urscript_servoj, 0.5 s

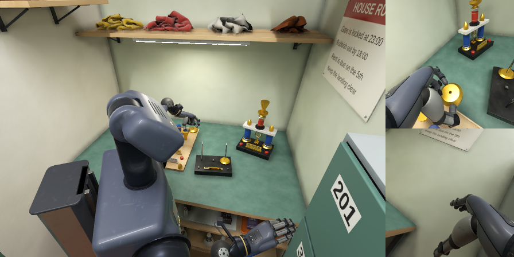R joints -11 13 -38 128 -70 -45 63, 468 -83 908, 84 -2 -54, 54 -2 84, 96, tips 15 -12 123, 21 106 124, 4 106 125, -13 107 122, -28 104 102. L joints -24 49 61 101 79 -84 6, 358 583 939, 16 -39 -91, -93 -36 -1, 31, tips 15 -15 108, 16 -78 109, 6 -45 63, -10 -42 57, -22 -42 51. Torso joints 648. Base. Camera 78 -361 1602, 24 80 -55, 96 -29 -1
servoj([-0.1858, 0.2221, -0.6687, 2.2403, -1.2236, -0.7858, 1.1010]) # right
rq_move(0) # right
set_thumb([0.015, -0.012, 0.123]) # right
set_index([0.021, 0.106, 0.124]) # right
set_middle([0.004, 0.106, 0.125]) # right
set_ring([-0.013, 0.107, 0.122]) # right
set_little([-0.028, 0.104, 0.102]) # right
servoj([-0.4205, 0.8607, 1.0684, 1.7556, 1.3750, -1.4659, 0.0969]) # left
rq_move(172) # left
set_thumb([0.015, -0.015, 0.108]) # left
set_index([0.016, -0.078, 0.109]) # left
set_middle([0.006, -0.045, 0.063]) # left
set_ring([-0.010, -0.042, 0.057]) # left
set_little([-0.022, -0.042, 0.051]) # left
set_torso([0.648])
set_base([0.000, 0.000, 0.0000])

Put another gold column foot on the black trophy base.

servoj([-0.4483, 0.8014, 1.0840, 2.1514, 1.3410, -1.5460, 0.4228]) # left
rq_move(213) # left
set_thumb([0.016, -0.023, 0.107]) # left
set_index([0.017, -0.070, 0.107]) # left
set_ring([-0.011, -0.042, 0.057]) # left
set_little([-0.021, -0.041, 0.052]) # left
set_base([0.000, 0.000, -0.0001])
